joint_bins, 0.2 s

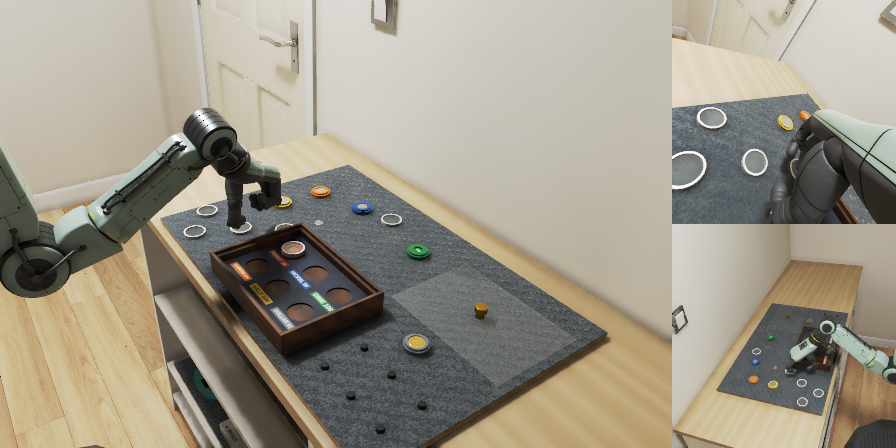R joints 15 3 121 20 -92 -29, 537 -37 57, 0 -1 -100, 94 34 -1, 28, tips 22 24 129, 22 88 131, 8 52 89, -14 48 80. Torso joints 620. Base. Camera -34 -903 674, 58 62 -52, 74 -67 1

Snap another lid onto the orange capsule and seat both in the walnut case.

112 120 129 114 141 148 61 128 128 128 128 128 128 128 128 128 128 128 128 128 128 128 128
